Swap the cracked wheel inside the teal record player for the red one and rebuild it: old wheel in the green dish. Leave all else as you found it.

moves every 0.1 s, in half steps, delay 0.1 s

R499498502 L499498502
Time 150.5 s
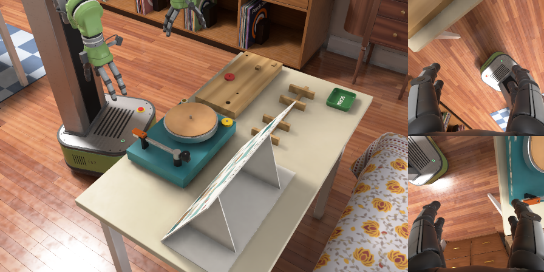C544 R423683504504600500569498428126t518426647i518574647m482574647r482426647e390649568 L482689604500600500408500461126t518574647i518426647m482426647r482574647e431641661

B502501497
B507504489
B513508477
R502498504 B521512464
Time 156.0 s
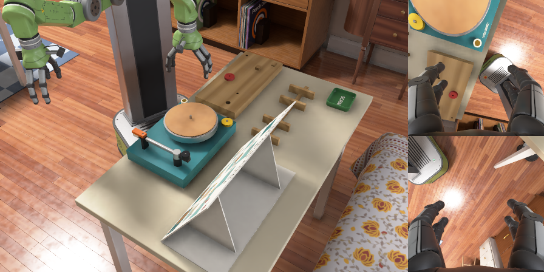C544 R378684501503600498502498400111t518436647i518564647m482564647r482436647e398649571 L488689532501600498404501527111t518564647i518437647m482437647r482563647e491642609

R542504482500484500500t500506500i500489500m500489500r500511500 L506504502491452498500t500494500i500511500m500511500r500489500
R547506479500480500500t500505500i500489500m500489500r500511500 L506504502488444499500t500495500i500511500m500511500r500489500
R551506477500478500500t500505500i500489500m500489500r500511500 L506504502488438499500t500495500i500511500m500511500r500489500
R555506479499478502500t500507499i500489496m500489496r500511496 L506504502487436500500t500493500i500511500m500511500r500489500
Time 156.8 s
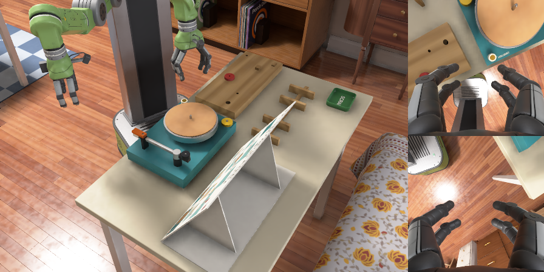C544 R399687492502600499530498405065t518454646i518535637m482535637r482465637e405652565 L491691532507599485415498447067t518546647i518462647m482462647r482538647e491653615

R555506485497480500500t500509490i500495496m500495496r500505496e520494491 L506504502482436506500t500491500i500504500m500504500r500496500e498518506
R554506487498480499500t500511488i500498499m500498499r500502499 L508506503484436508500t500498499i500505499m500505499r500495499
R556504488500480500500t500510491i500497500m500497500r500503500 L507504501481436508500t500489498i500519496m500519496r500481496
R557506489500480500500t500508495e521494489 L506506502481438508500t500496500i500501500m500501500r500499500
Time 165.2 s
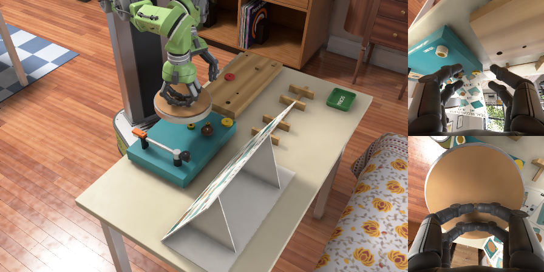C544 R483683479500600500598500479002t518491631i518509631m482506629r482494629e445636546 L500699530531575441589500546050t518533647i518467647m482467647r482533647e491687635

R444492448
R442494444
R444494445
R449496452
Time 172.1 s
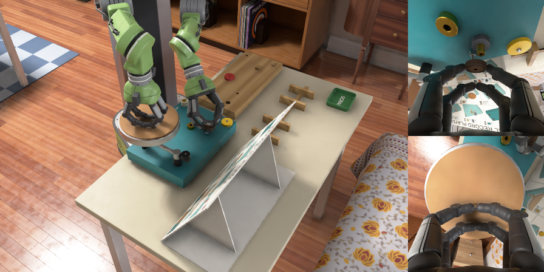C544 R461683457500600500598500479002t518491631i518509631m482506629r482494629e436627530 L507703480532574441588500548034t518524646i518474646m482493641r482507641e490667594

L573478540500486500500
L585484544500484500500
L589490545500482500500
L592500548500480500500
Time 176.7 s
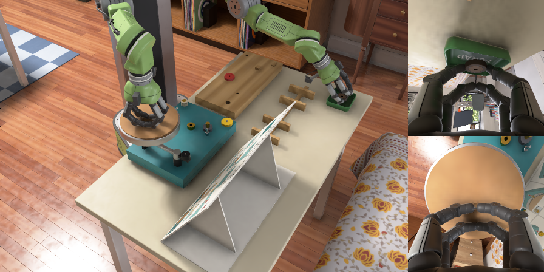C544 R461683457500600500598500479002t518491631i518509631m482506629r482494629e435627530 L629721537565574484525500597034t518524646i518474646m482493641r482507641e537665606

Lt500501500i500499500m500499500r500501500
Lt500501500i500499500m500498500r500502500
Lt500502500i500498500m500498500r500502500
Lt500502500i500498500m500497500r500503500
Lt500504500i500496500m500496501r500504501
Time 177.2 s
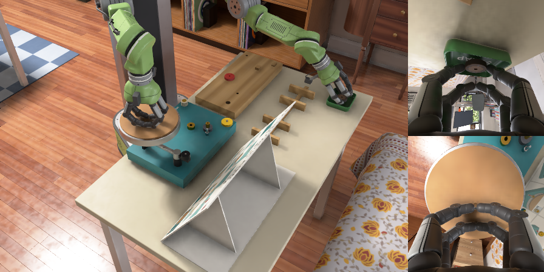C544 R461683457500600500598500479002t518491631i518509631m482506629r482494629e435627530 L629721537565574483525500597038t518526646i518472647m482491641r482509641e537665606

Lt500503500i500498500m500492502r500508502
Lt500501500i500499500m500486504r500514504
Lt500499500i500502500m500486504r500514504
Lm500489503r500511503
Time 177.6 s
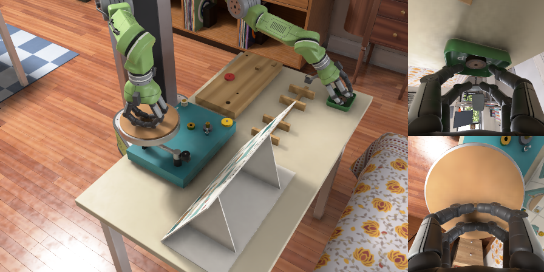C544 R461683457500600500598500479002t518491631i518509631m482506629r482494629e435627530 L629721537565574483525500597044t518530646i518470647m482484643r482516643e537665606

Lm500493502r500507502
hold
hold
L499492504
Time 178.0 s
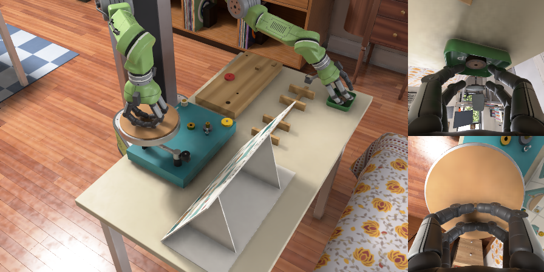C544 R461683457500600500598500479002t518491631i518509631m482506629r482494629e435627530 L629721537565574483525500597041t518529646i518471647m482472647r482528647e537665606

L498484503t500503500i500497500m500497500r500503500
L495476503t500504500i500496500m500495500r500505500
L489470504i500496500
L474468510
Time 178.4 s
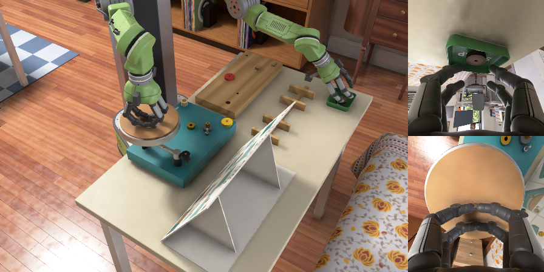C544 R461683457500600500598500479002t518491631i518509631m482506629r482494629e435627530 L628718537565574483525500597047t518532646i518469647m482469647r482531647e537665606

L455470515500502500500
L431480522500506500500
L415488527500506500500
L407494531500506500500
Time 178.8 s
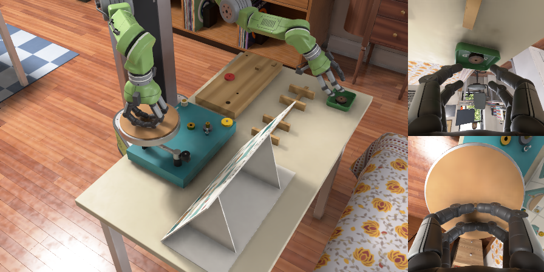C544 R461683457500600500598500479002t518491631i518509631m482506629r482494629e435627530 L617713540564574481528500596049t518533646i518467647m482467647r482533647e530672611

L405494530500506500500
L402496530502506501500
L404496528502506501500
R499494504 L404496528500508500500
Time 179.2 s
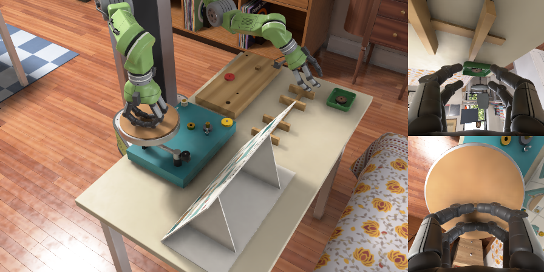C544 R461683457500600500598500479002t518491631i518509631m482506629r482494629e435627530 L598712546563574478532500595049t518533646i518467647m482467647r482533647e517682621

L402496530500508500500
L402496530502506501500
L402494527502506501500
L402494527500506500500
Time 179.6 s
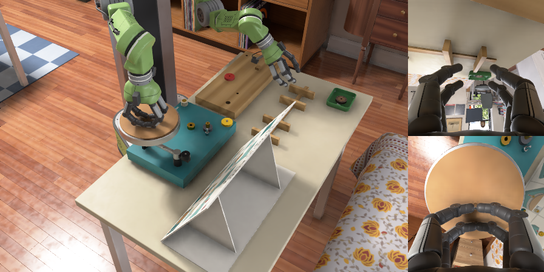C544 R461683457500600500598500479002t518491631i518509631m482506629r482494629e436627530 L577711552562574475537500593049t518533646i518467647m482467647r482533647e506688632

L402496530500508500500
L402498530500508500500
L404496528500506500500
L404496528502506501500
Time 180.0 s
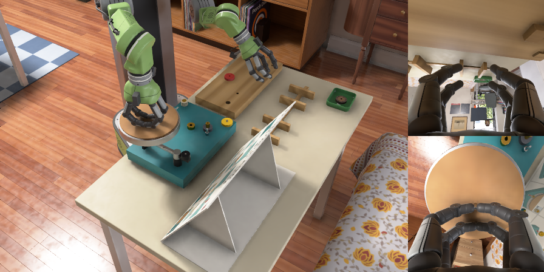C544 R461683457500600500598500479002t518491631i518509631m482506629r482494629e436627530 L557710557561574471543500590049t518533646i518467647m482467647r482533647e498690643

L405496530502506501500
L404496528499508502500
L404496528499508502500
L412496527500506500500
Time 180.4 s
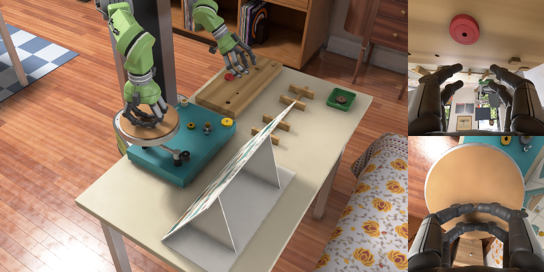C544 R461683457500600500598500479002t518491631i518509631m482506629r482494629e436627530 L537709563559574468547501588049t518533646i518467647m482467647r482533647e494691654

L426498523500504500500
L446498516500504500500
L466498511
L484498508
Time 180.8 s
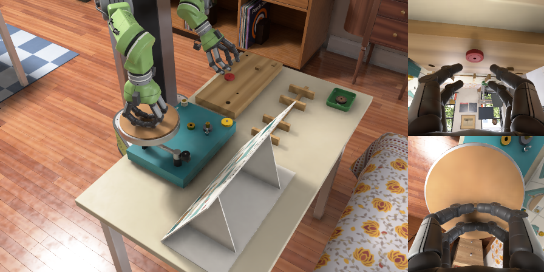C544 R461683457500600500598500479002t518491631i518509631m482506629r482494629e436627530 L523708567558574466550500587049t518533646i518467647m482467647r482533647e494690660

hold
L500500503
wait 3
L504506498
L509512495
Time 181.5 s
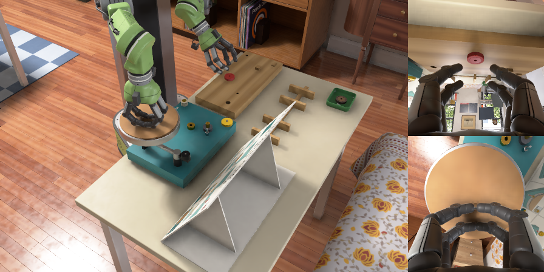C544 R461683457500600500598500479002t518491631i518509631m482506629r482494629e436627530 L522708567558574466550500587049t518533646i518467647m482467647r482533647e494690660

L516522492
L520526491
L516526492
L511520496t500498500i500503500m500503500r500497500
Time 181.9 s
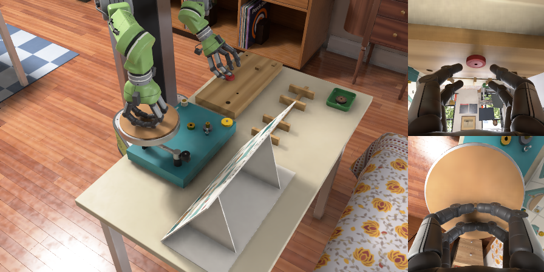C544 R461683457500600500598500479002t518491631i518509631m482506629r482494629e436627530 L525713565558574466550500587049t518533646i518467647m482467647r482533647e494691659

L506516499t500492500i500508500m500509500r500491500
L504510501t500497500i500502500m500502500r500498500
Lt500495499i500508498m500508498r500492498
Lt500490497i500516496m500514496r500486496
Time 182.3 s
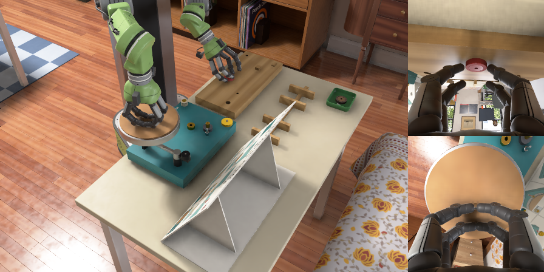C544 R461683457500600500598500479002t518491631i518509631m482506629r482494629e436627530 L526716564558574466550501587041t518527646i518470646m482472647r482528647e494692659

L503504502t500485496i500523493m500521493r500479493
Li500519495m500516495r500484495
Lt500485496i500519495m500510497r500490497
hold
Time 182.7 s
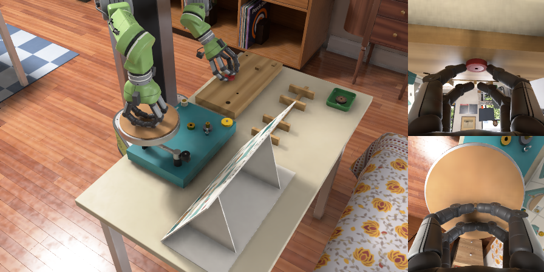C544 R461683457500600500598500479002t518491631i518509631m482506629r482494629e436627530 L527716564558574466550500587034t518526646i518475645m482491641r482509641e494692659

Lm500502500r500498500
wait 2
L500498503
L499492502
L498482496500502500500
L496474486500504500500t500490497i500514496m500495502r500505502
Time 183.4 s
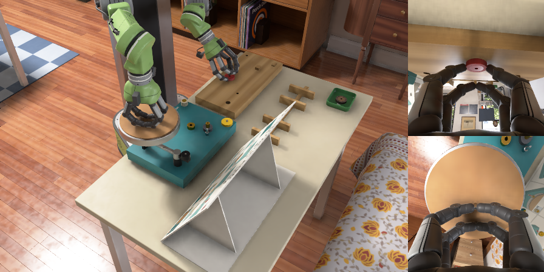C544 R461683457500600500598500479002t518491631i518509631m482506629r482494629e436627530 L527716564558574466550500587034t518525646i518475646m482493641r482507641e494692659

L490470464500510500500t500494499i500509498m500491504r500509504
L483472444500516500500
L480478423500520500500
L476482407500522500500t500492498i500510498m500499500r500501500
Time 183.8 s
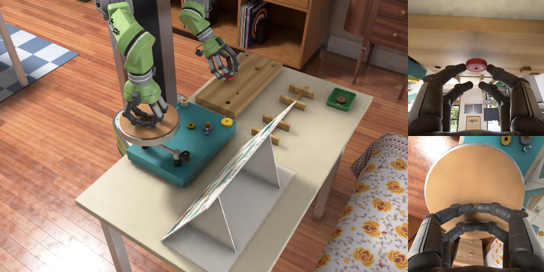C544 R461683457500600500598500479002t518491631i518509631m482506629r482494629e436627530 L525710556556574463556500583035t518526647i518475646m482486644r482514644e494691652

L474482401499522502500t500490497i500512497m500502499r500498499
L474482401499522502500t500489497i500515496m500505498r500495498
L473482402497522500500t500488496i500517495m500506497r500494497
L473482402497522500500t500487496i500519494m500506497r500493497
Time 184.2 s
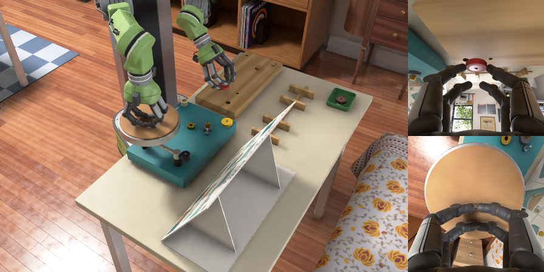C544 R461683457500600500598500479002t518491631i518509631m482506629r482494629e436627530 L519707536549575455567500574034t518525647i518475646m482486644r482514644e493689636

L474482401499522502500t500486495i500521493m500506497r500494497
L474484401499522502500m500504499r500496499
L474482401497520500500
L476484402497520500500r500499500
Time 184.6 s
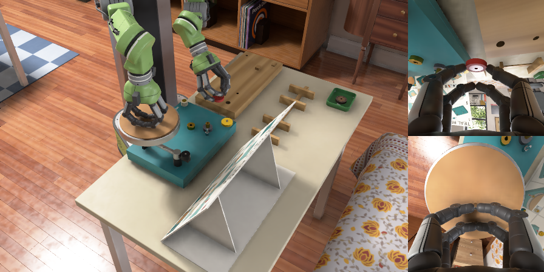C544 R461683457500600500598500479002t518491631i518509631m482506629r482494629e436627530 L513704514542575449578500563034t518525646i518475646m482493641r482507641e491683619

L474482401499518502500
L474482403499518502500
L475482412499516502500
L480486423497514500500
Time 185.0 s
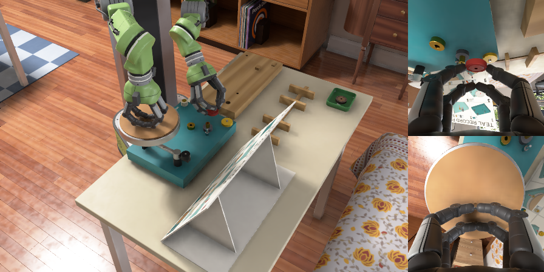C544 R461683457500600500598500479002t518491631i518509631m482506629r482494629e436627530 L508701493536575444585500553034t518525646i518475646m482493641r482507641e490674603

L485488445497510500500
L490492467499508502500
Rt500508495i500483487 L494494488
Lt500488497i499518495m500498501r500502501
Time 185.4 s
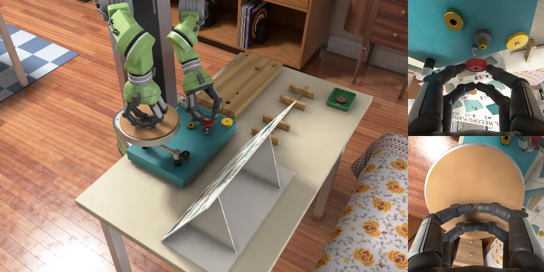C544 R461683457500600500598500479002t518491631i518509631m482506629r482494629e436627530 L504699480531575441588500547034t518525646i518475646m482493641r482507641e490666593

Lt500493498i499512497m500492503r500508503
Lt500494498i499510497m500491503r500509503
Li499509498
Li499509498
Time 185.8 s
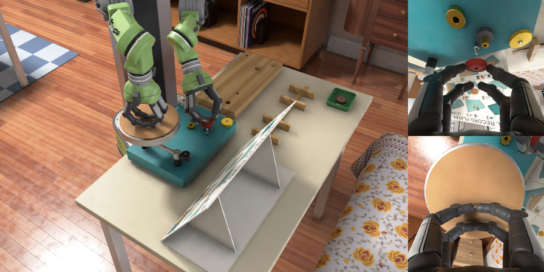C544 R461683457500600500598500479002t518491631i518508631m482506629r482494629e436627530 L504699479531575441589500546035t518526647i518475646m482487643r482513643e490666593

Li499509498
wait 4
L502498504
hold
hold
hold
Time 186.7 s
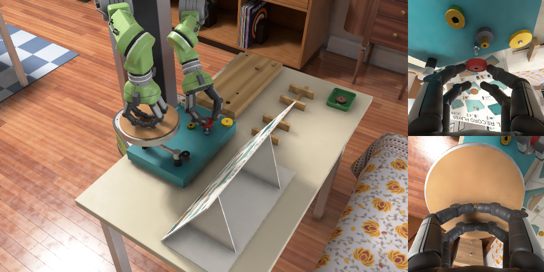C544 R461683457500600500598500479002t518491631i518508631m482506629r482494629e436627530 L504699479531575441589500546035t518526646i518475647m482484644r482516644e490666593

L502500504
L502506504i499510497
L501512506
L499516504
L499516504
